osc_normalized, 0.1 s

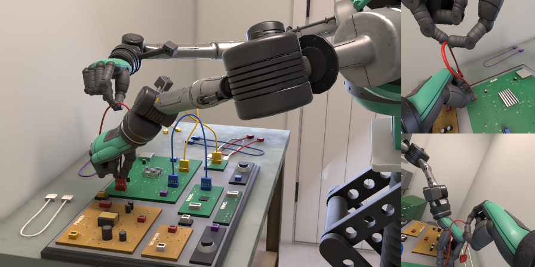R 557 160 197, -19 67 -72, 15 74 65, 0, tips 18 39 107, 20 51 108, 6 45 63, -10 43 56, -22 42 51. L 546 157 63, 4 -38 -92, -100 -3 -3, 0, tips 18 -38 124, 17 -53 126, 7 -43 69, -9 -40 61, -21 -39 55. Base. Camera 111 1153 514, 25 -91 -32, -97 -26 0

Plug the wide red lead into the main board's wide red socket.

[0.000, 0.000, 0.000, 0.000, 0.000, 0.000, 1.00, 0.000, 0.000, 0.000, 0.000, 0.000, 0.000, 0.000, 0.000, 0.000, 0.000, 0.000, 0.000, 0.000, 0.000, 0.000, 0.000, 0.001, 0.005, 0.000, 0.000, 0.000, 1.00, 0.000, 0.000, 0.000, 0.000, 0.000, 0.000, 0.000, 0.000, 0.000, 0.000, 0.000, 0.000, 0.000, 0.000, 0.000, 0.000, 0.000, 0.000]
